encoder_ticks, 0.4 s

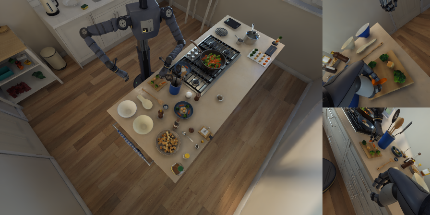R joints 32 91 -68 112 113 -28 -58, 370 -366 1029, 0 0 -100, 57 82 0, 16, tips 15 31 124, 21 62 125, 4 63 125, -13 63 122, -27 65 109. L joints 30 26 -55 101 43 -60 -7, 464 16 975, 0 0 -100, -51 86 0, 2, tips 15 -33 124, 16 -56 126, 6 -44 69, -10 -40 61, -21 -39 55. Torso joints 906. Base. Camera 1322 -398 2210, -38 19 -91, 39 92 3
2410,3082,1274,3327,3334,1725,1388,16,15,31,124,21,62,125,4,63,125,-13,63,122,-27,65,109,2386,2345,1428,3194,2537,1361,1971,2,15,-33,124,16,-56,126,6,-44,69,-10,-40,61,-21,-39,55,906,0,0,2048

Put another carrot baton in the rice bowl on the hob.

2410,3082,1274,3328,3332,1726,1389,16,15,32,124,21,62,125,4,63,125,-13,63,122,-27,65,109,2362,2454,1518,3313,2530,1307,2094,0,16,-40,122,17,-49,124,6,-44,66,-10,-41,59,-21,-40,53,906,0,0,2048
